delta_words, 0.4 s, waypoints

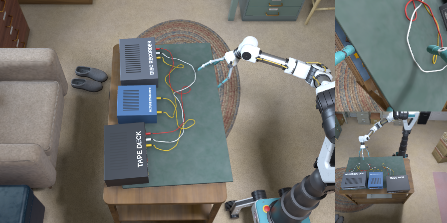R 284 1752 1272, -60 80 -4, -50 -33 80, 166, tips 0 -86 199, 74 43 200, -85 46 196. Base. Camera 1785, 2 86 50, 100 -2 0

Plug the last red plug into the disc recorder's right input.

R left 20 near 17 tipnear 2 cw 1 tipleft 2 close 10t500501500i500500500m512497504 B500500500
